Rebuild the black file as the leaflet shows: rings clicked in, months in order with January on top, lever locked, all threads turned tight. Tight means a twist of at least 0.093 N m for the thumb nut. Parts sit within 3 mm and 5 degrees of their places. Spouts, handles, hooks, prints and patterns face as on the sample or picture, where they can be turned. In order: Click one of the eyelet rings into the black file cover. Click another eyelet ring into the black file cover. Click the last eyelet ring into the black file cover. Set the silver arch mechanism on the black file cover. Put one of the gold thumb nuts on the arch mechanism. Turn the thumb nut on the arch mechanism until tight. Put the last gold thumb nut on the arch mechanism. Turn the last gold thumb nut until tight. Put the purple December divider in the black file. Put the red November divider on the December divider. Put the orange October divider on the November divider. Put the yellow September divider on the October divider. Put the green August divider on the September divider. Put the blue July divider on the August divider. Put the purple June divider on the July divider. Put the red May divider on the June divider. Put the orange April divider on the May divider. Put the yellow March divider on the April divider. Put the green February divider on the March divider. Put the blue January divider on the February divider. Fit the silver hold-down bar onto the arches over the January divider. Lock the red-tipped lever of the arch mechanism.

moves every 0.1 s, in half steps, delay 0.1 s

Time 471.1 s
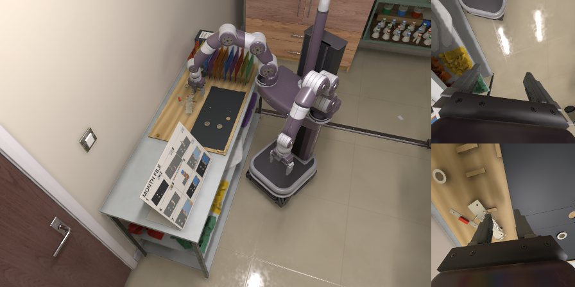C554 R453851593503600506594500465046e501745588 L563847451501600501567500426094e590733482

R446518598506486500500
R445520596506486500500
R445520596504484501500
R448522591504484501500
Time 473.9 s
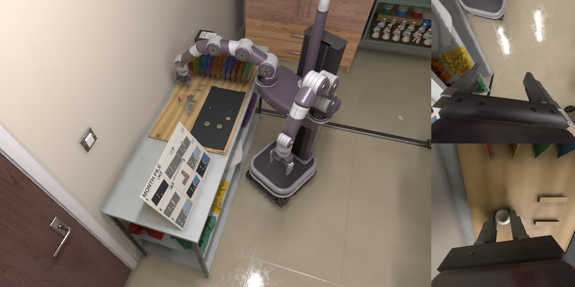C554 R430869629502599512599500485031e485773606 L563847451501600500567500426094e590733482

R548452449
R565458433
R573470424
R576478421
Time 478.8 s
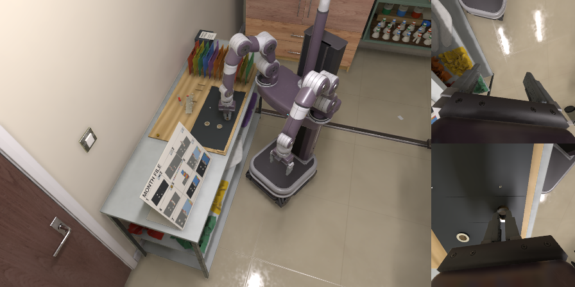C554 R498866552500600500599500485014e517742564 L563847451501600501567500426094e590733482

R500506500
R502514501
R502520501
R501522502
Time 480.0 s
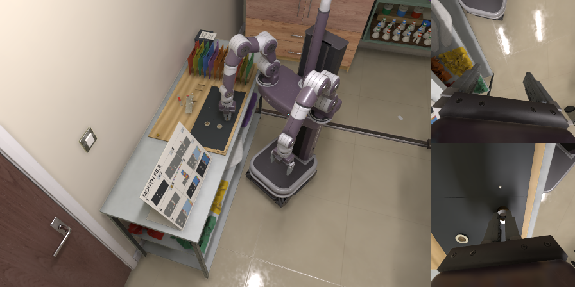C554 R498867552500600499599500485014e516744563 L564847451501600500567500426094e590734482

R501510502
R501516502
R501528502
R501536502
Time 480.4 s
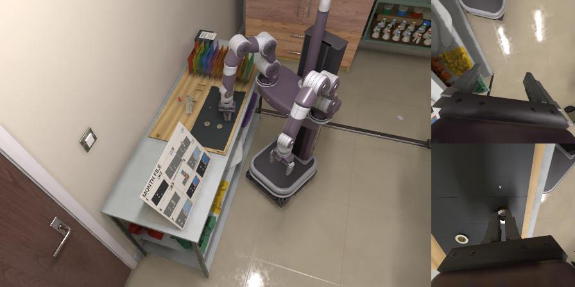C554 R498867552500600499599500485014e516743563 L564847451501600501567500426094e590734482

R501544502
R501546502
hold
R494504500500500500500
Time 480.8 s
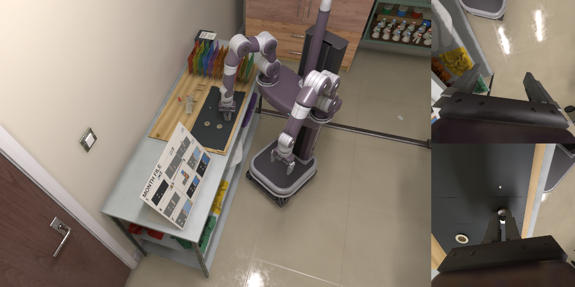C554 R498867552499600498599500485014e515744563 L564847451500600500567500426094e590733482

hold
R496504499500500500500
hold
hold
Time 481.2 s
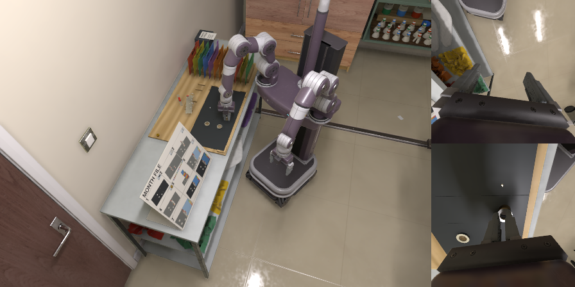C554 R497867552500600498599500485014e516743564 L563847451501600501567500426094e590734482

R504508501502500499500
R506512500504500499500
R507522502
R507532502
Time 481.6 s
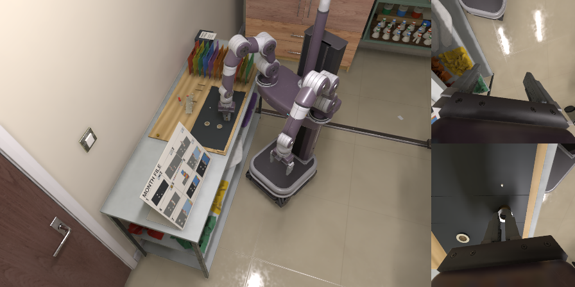C554 R497867552500600500599500485014e516743563 L563847451501600501567500426094e590733482

R507540502
R507548502
R507550502 L496502499
hold
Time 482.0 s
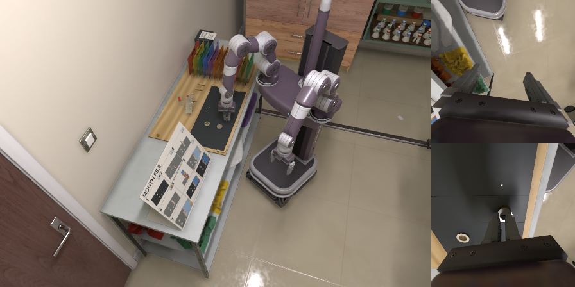C554 R497867552498600499599501485014e515744563 L564847451500600500567500426094e590733482

R493502498500500500500
hold
R495504497500500500500
R505504503
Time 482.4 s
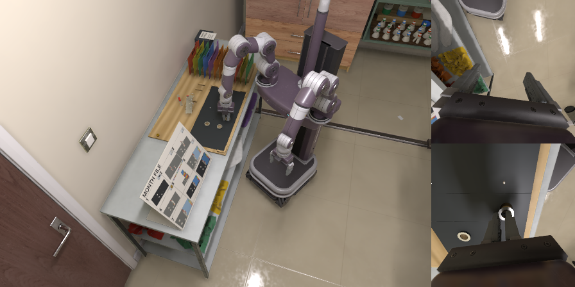C554 R496867551499600499599501485014e516744563 L563848451501600501567500426094e590734482

hold
R505502503
R507496504
R510492508502500499533
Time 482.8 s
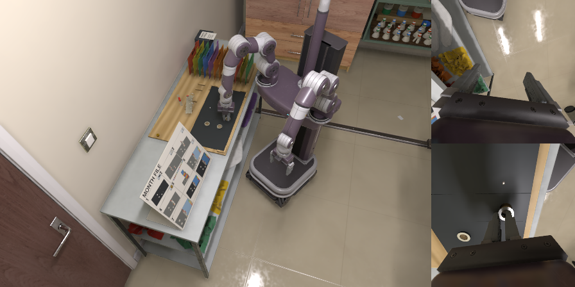C554 R496867551499600499599501485014e516744563 L563847451501600501567500426094e590734482

R513492509502500499500
R512496507
R507498504
hold
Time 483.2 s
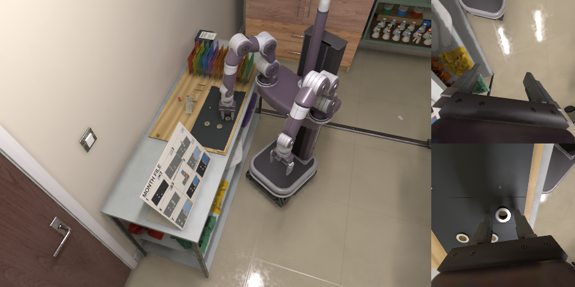C554 R498866553499600500599501485047e517742564 L564847451501600501567500426094e590733482

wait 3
R501500502
R501502502
hold
hold
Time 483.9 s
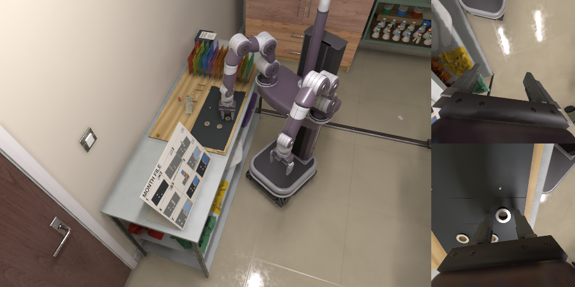C554 R498867553500600500599500485047e517742564 L563847451501600501567500426094e590733482

hold
R502502499496502499500
R502506499492504500500
R500508500488504503500
R500508500488504503500
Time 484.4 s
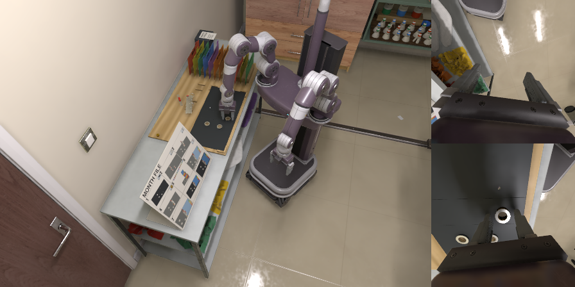C554 R498867553500600497599500484047e517743564 L563847451501600501567500426094e590733482

hold
hold
hold
R501500502500500500460
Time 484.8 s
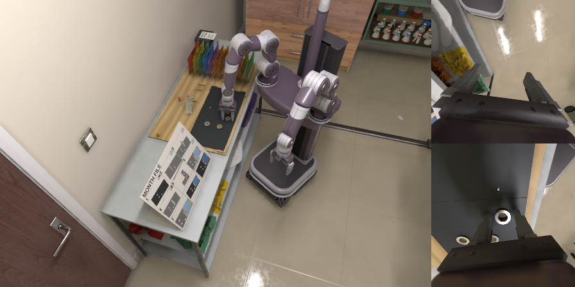C554 R498868553498600492598500482047e519745567 L564847451501600501567500426094e590734482

R501500502500500500460
R501498502498500501460
hold
R502498499501500502500
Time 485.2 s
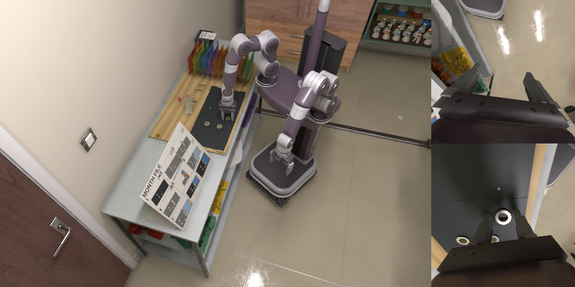C554 R498869553499600492598500482047e519745568 L563848451501600501567500426094e590734482

R502500501501500502490
R501500502500500500490
R501498502500500500490
hold
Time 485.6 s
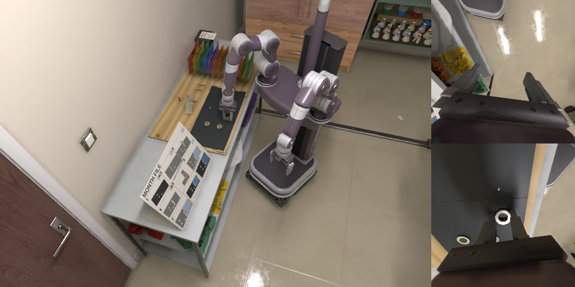C554 R498869553498600492598501482031e519745568 L563848451501600501567500426094e590734482

hold
hold
hold
R502492501509500495500
R503486503516500491500e451476457 Le501500502
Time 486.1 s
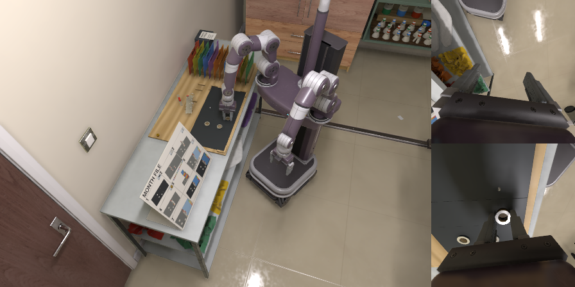C554 R498868553498600493598501482031e519745568 L563848451501600501567500426094e590734482

R504488505520500490500
R502490506518500491500 L500498500
R504492505513500494500
hold
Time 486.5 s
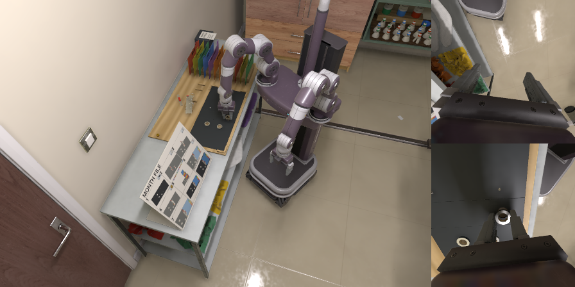C554 R498866553505600506598496482031e512741561 L563848451501600501567500426094e590734482

hold
hold
R501506502
R502514506
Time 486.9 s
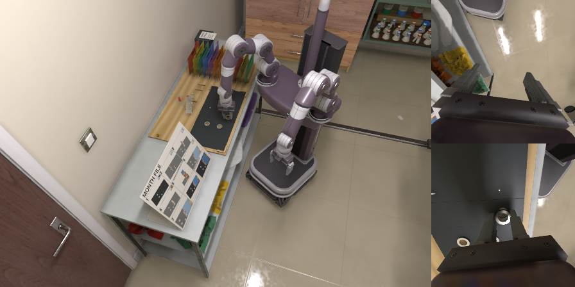C554 R498866554505600507598496482031e513741560 L563847451501600501567500426094e590734482

R502516506
R501512502
hold
hold
